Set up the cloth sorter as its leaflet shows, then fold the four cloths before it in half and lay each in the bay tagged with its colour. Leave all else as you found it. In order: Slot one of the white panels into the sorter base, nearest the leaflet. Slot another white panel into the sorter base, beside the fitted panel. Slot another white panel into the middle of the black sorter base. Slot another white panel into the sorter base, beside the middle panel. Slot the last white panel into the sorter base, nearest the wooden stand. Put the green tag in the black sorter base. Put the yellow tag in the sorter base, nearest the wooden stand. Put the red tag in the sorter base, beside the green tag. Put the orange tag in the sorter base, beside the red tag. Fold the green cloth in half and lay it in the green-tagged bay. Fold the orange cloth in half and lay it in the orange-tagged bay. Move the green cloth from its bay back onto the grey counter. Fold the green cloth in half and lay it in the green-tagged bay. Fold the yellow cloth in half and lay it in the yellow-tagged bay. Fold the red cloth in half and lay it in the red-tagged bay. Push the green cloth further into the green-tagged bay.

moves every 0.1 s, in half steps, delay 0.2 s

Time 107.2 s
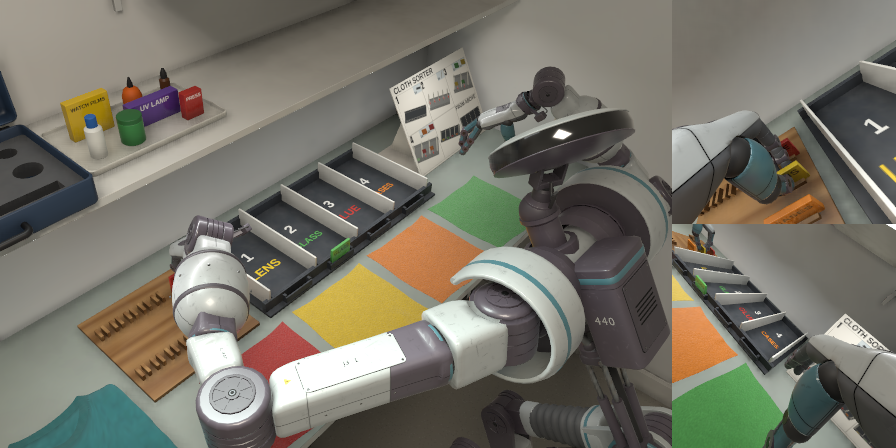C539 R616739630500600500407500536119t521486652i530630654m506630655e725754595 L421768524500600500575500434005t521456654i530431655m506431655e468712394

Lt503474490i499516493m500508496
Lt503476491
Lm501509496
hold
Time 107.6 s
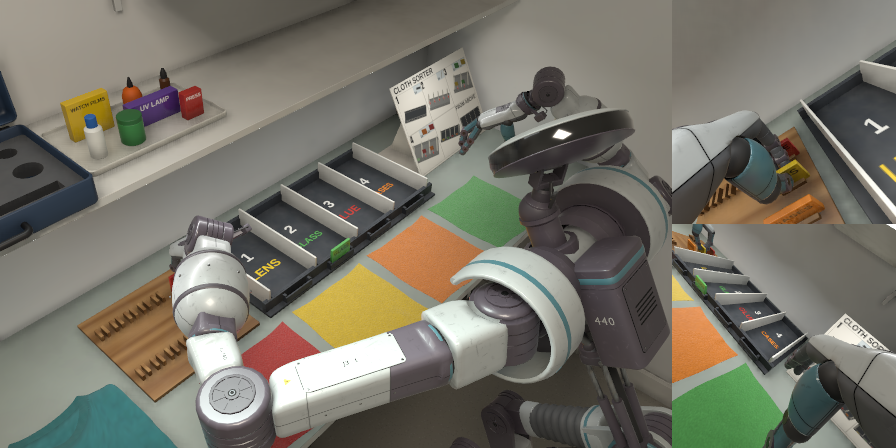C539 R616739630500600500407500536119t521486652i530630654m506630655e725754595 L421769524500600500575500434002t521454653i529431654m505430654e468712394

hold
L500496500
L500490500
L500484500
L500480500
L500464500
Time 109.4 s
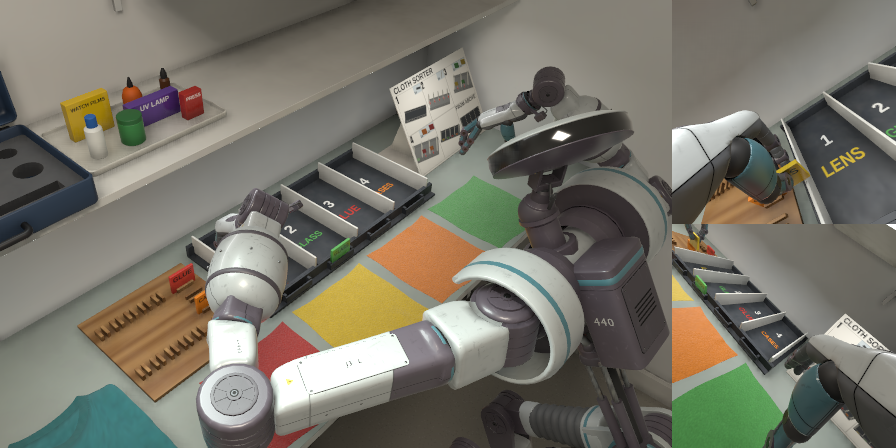C539 R616739630500600500407500536119t521486652i530630654m506630655e725754596 L451752527498600502575503434002t521453653i530431654m506431654e468708392

L586504505500500500500e494496520
L584506505500500502500e492500524
L582512507e490506530
L566524504500500500500e492512524
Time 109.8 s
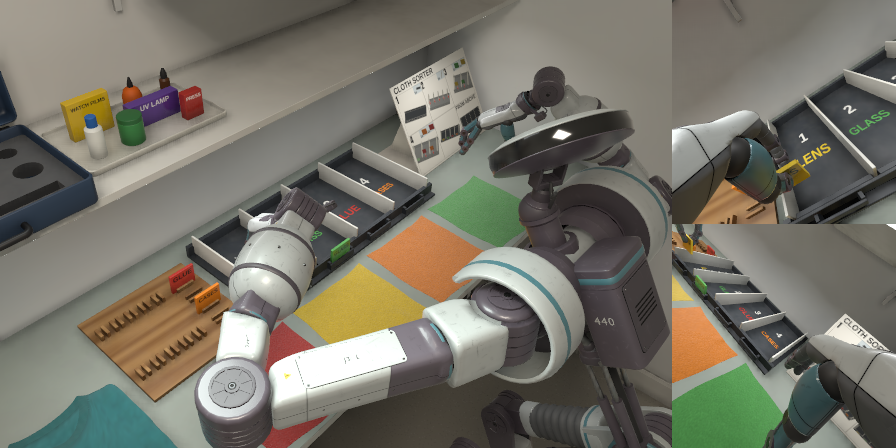C539 R616739630500600500407500536119t521486652i530630654m506630655e725754595 L469752528497600503575504435002t521453653i530431654m506431654e467708395

L548534504e494514518
L530534502
L518528500
L510516500
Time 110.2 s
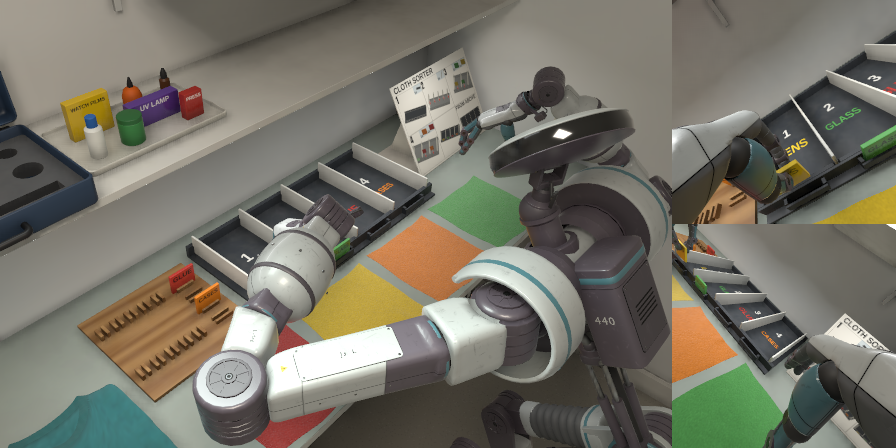C539 R616739630500600500407500536119t521486652i530630654m506630655e725754595 L482758530496600503575505435002t521453653i530431654m506431654e465710400

hold
hold
hold
L498504500500502498500
L498510498500504498500
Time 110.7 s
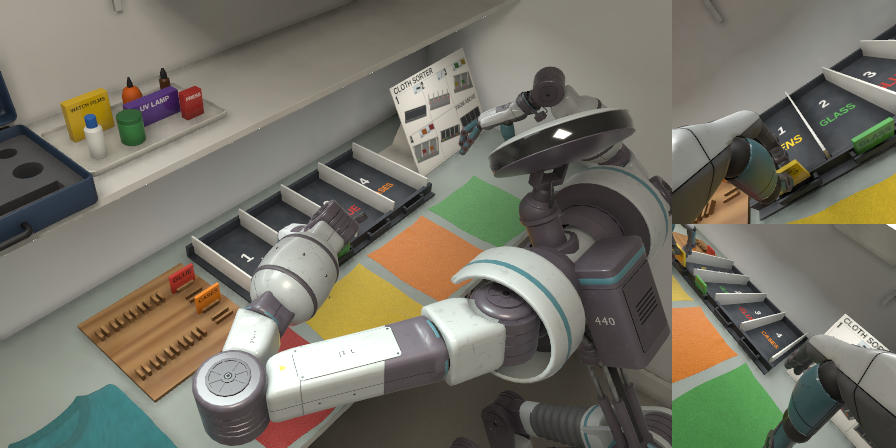C539 R616739630500600500407500536119t521486652i530630654m506630655e725754595 L484760530496600503575505435002t521453653i530431654m506431654e465711402

L498512500
L498510502
L498510502
L498510500
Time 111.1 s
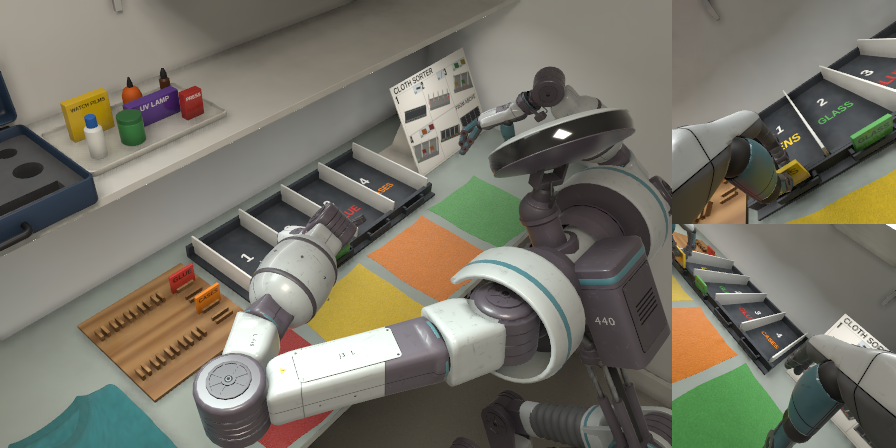C539 R616739630500600500407500536119t521486652i530630654m506630655e725754595 L483762530497600503574504433002t521453653i530431654m506431654e465712401

L498510500
L500510500
hold
hold
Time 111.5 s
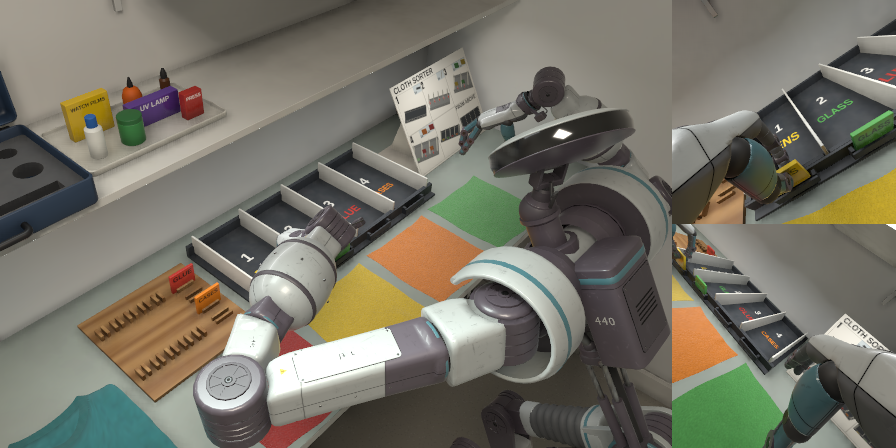C539 R616739630500600500407500536119t521486652i530630654m506630655e725754595 L483764530497600503574504433002t521453653i530431654m506431654e465713401

hold
L500506500
L500512500
L500514500
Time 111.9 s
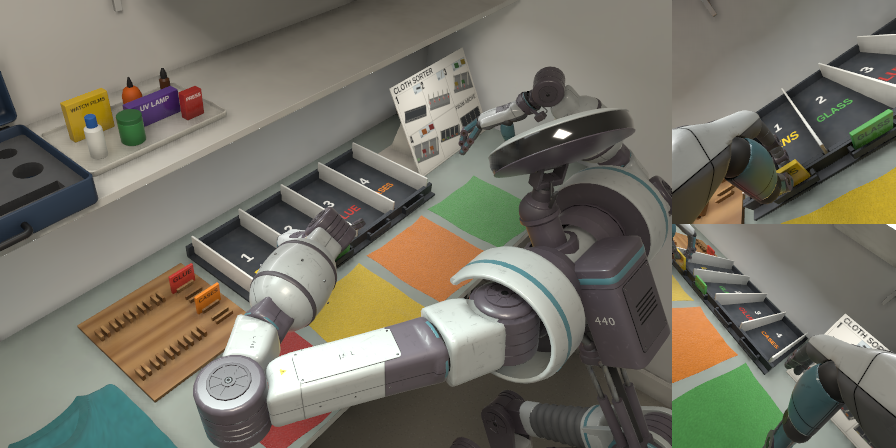C539 R616739630500600500407500536119t521486652i530630654m506630655e725754595 L483765530497600503574504433002t521453653i530431654m506431654e465713401

L500514500
L500512500
L500510500
L500506500
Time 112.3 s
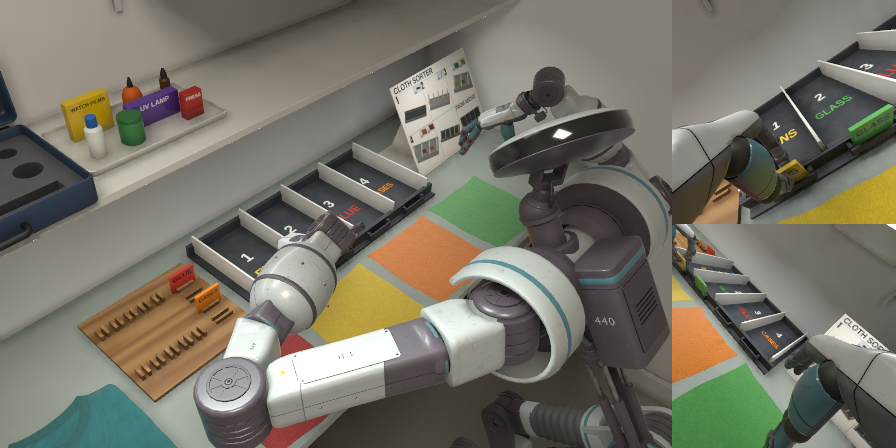C539 R616739630500600500407500536119t521486652i530630654m506630655e725754595 L483768530497600503574504433002t521453653i530431654m506431654e466715401

hold
hold
L500512500
L500516500
L500516500
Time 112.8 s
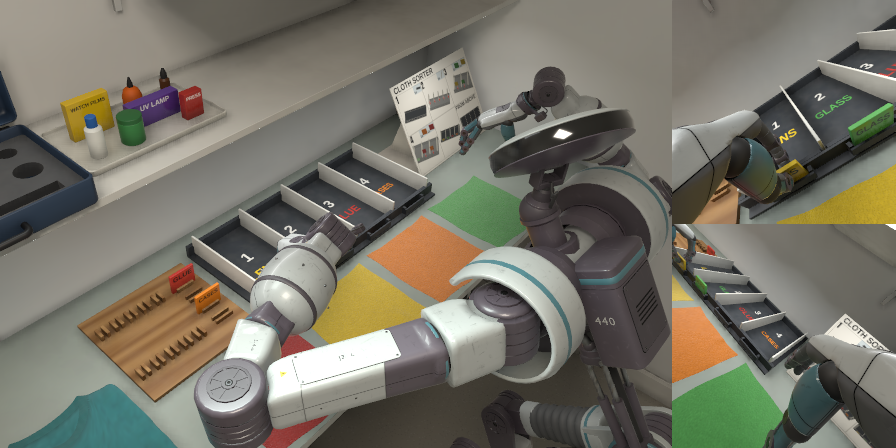C539 R616739630500600500407500536119t521486652i530630654m506630655e725754595 L483768530497600503574505433002t521454653i529431654m506431654e466715400

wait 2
L500512500t501488496i500508497m500504498
L500506500t500499500i500500501m500500501
Lt500501500i500499500m500499500
L500506500
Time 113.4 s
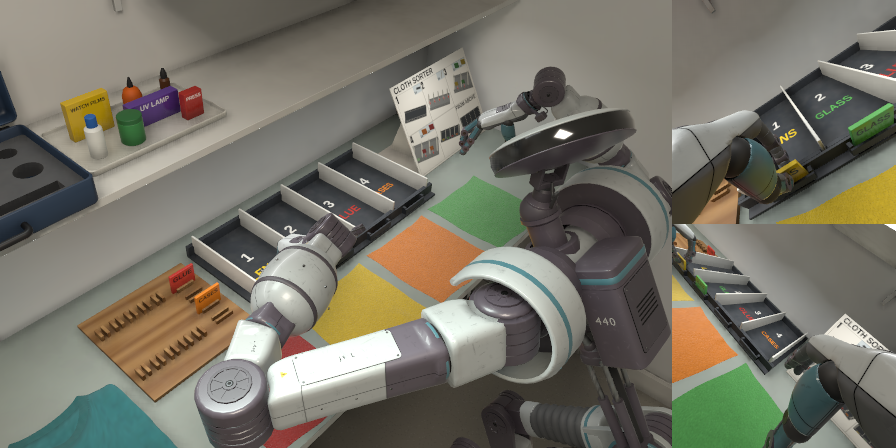C539 R616739630500600500407500536119t521486652i530630654m506630655e725754595 L483768530497600504574505433002t521454653i530432654m506431654e466715400

Lt500500499i500498499m500498499
Li500498500m500498500
Lt500502499i500495500m500496500
Li500495501m500496501
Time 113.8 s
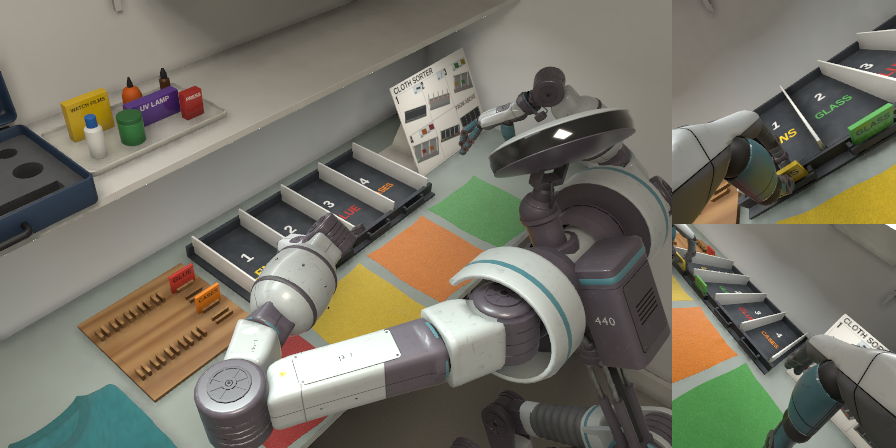C539 R616739630500600500407500536119t521486652i530630654m506630655e725754595 L483768530497600503574505433006t521457653i530431654m506430654e466715400

Li500494501m500496501
Lm500496501
L500502500t500499500i500495501
L500494500e498488500
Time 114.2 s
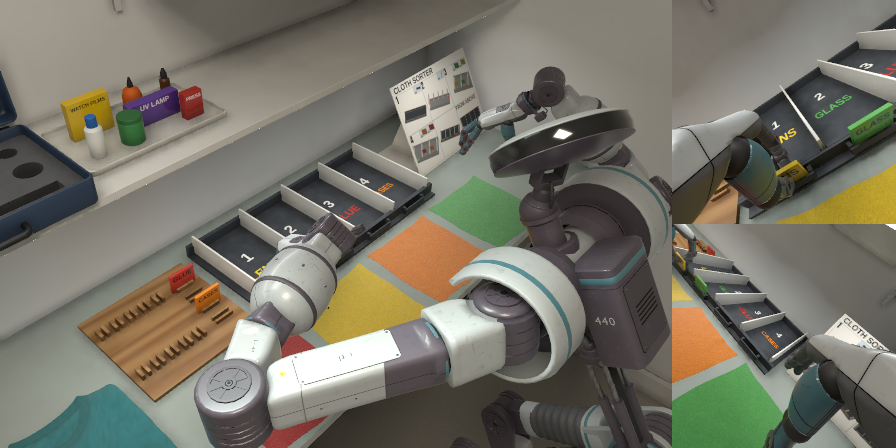C539 R616739630500600500407500536119t521486652i530630654m506630655e725754595 L483769530497600503574504433010t521459652i530428653m506427654e466715400

L500488500
L500482500t500500501i500501500
L496472500t500501501m500501500
L488456502
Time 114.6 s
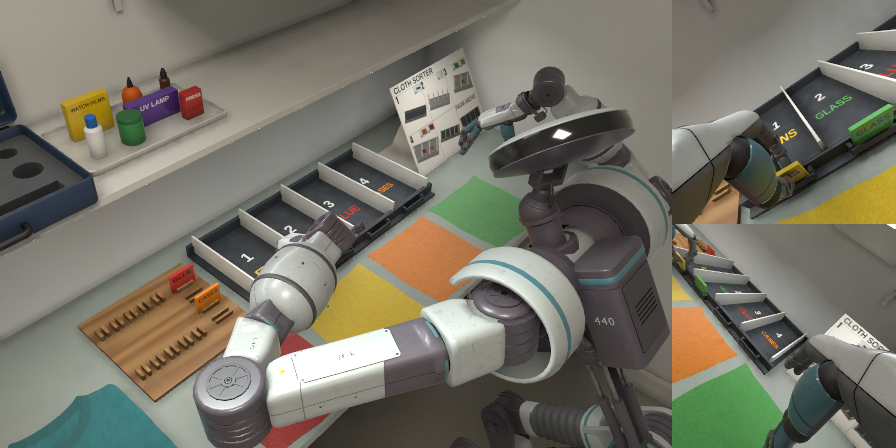C539 R616739630500600500407500536119t521486652i530630654m506630655e725754595 L483767530497600503574504433014t521458652i530424654m506424654e466714401

L468454502
L436472504
L408492505498500498500
L398500507
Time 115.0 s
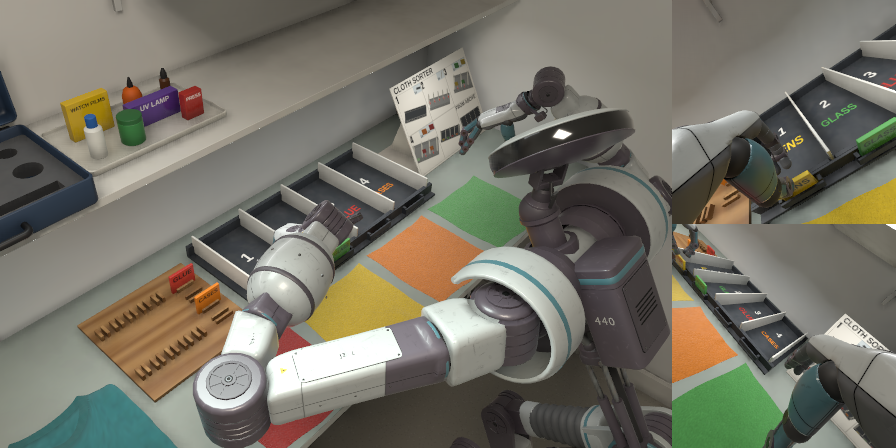C539 R616739630500600500407500536119t521486652i530630654m506630655e725754595 L480760530497600503574504433013t521459653i530425654m506425654e466711400

L398500507e504492488
L400498507500500500500e502492494
L400498505500498500500e500496500
L400500505e498498506
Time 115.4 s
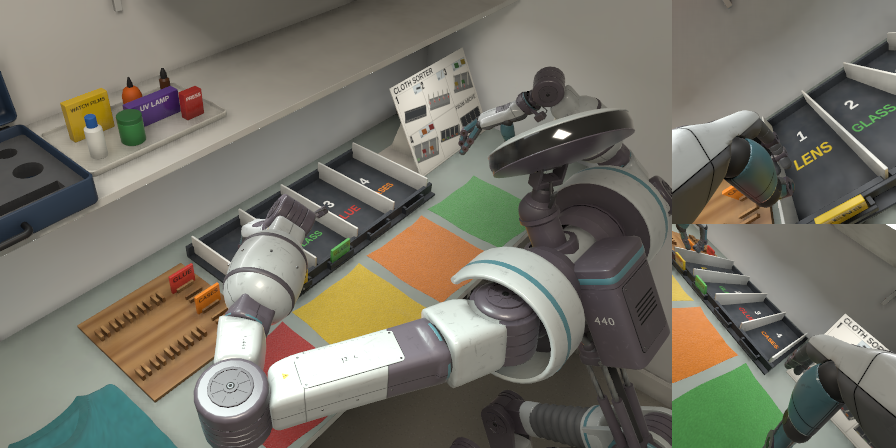C539 R616739630500600500407500536119t521486652i530630654m506630655e725754595 L460759531499600502574502433013t521459653i530425654m506425654e467710397

L398500505500500500500
L398500507500500500500
L400500507
L400500507500498500500
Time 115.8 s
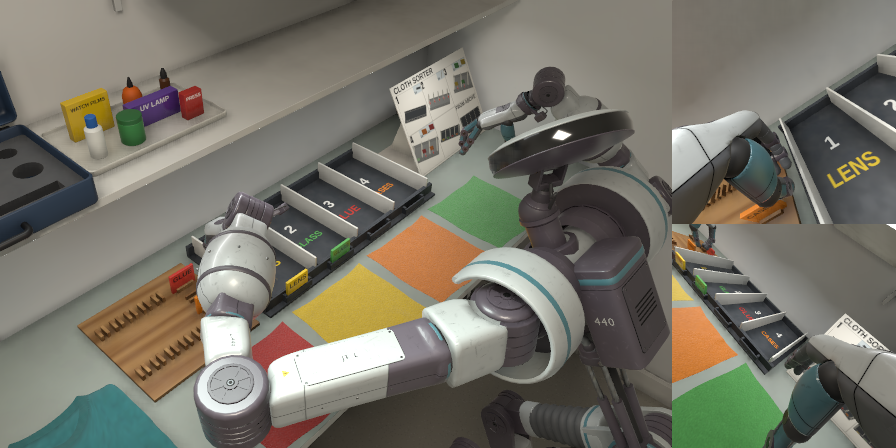C539 R616739630500600500407500536119t521486652i530630654m506630655e725754595 L438758531499600501575501433013t521459653i530425654m506425654e466709398

L410504505
L428518504e494498522
L454530504500500502500e496502516
L478534502
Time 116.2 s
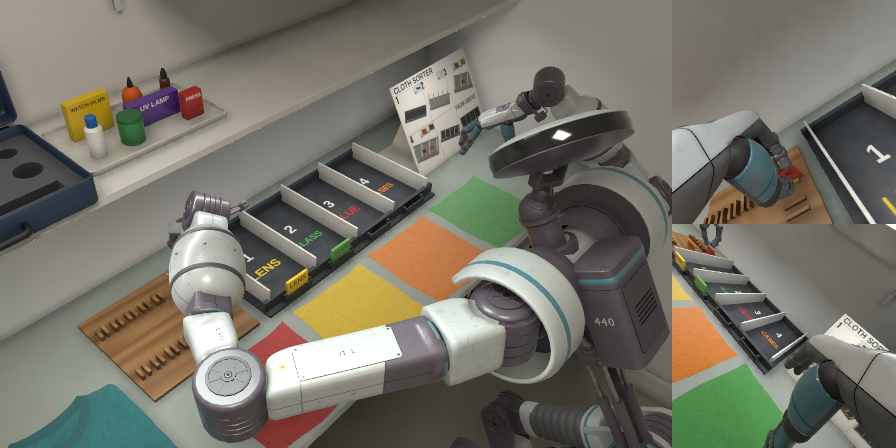C539 R616739630500600500407500536119t521486652i530630654m506630655e725754595 L418758532501600500575500434013t521459653i530425654m506425654e465710403

L496532500
L502526500
L502518500
L500516500
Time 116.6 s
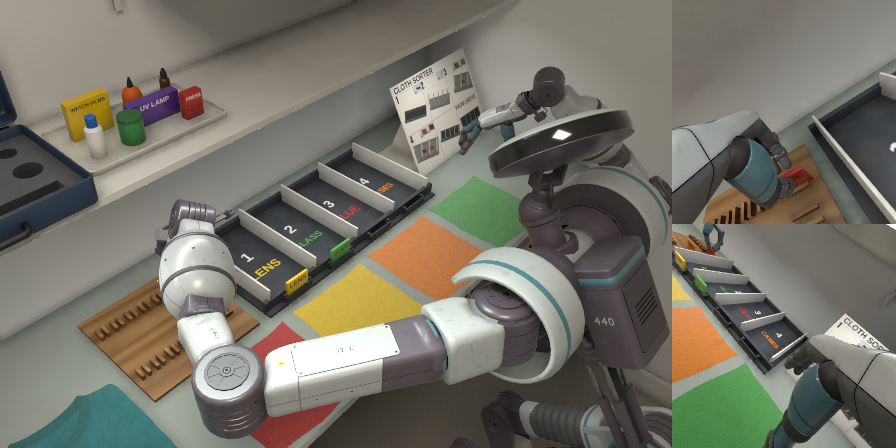C539 R616739630500600500407500536119t521486652i530630654m506630655e725754595 L411765532500600500575500434013t521459653i530425654m506425654e464712404

L500512500
hold
hold
hold
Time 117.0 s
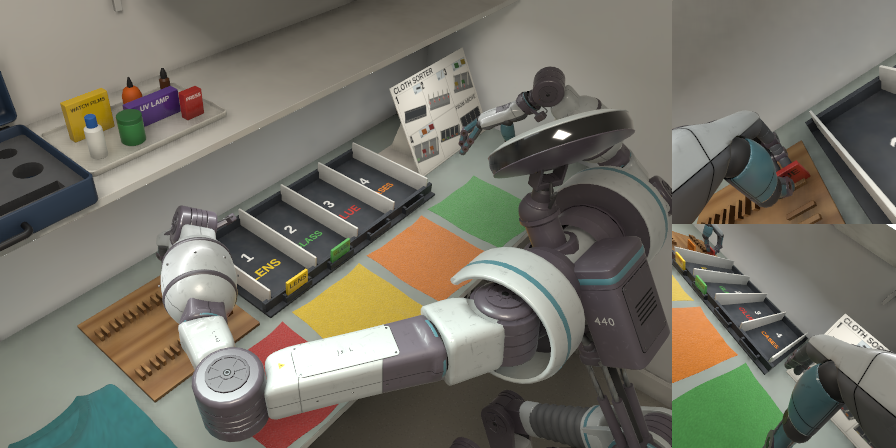C539 R616739630500600500407500536119t521486652i530630654m506630655e725754595 L411768532500600500575500434013t521459653i530425654m506425654e464713404

Lt500497500i500502500m500503500
Lt500496500i500504500m500505500
Lt500496500
Lt500496500i500504500m500505500
Lt500501500i500504500m500505500
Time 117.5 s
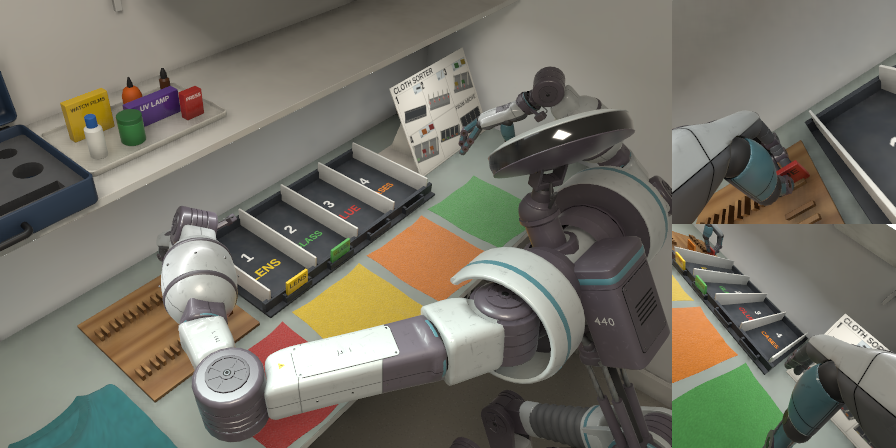C539 R616739630500600500407500536119t521486652i530630654m506630655e725754595 L411769533500600500575500434008t521456653i530428654m506428655e464713404

Lt501497499i500501499m500501499
Lt502487496i500506498m500503498
Lt503476492i500511496m500505497
Lt503474490i500514494m500508496
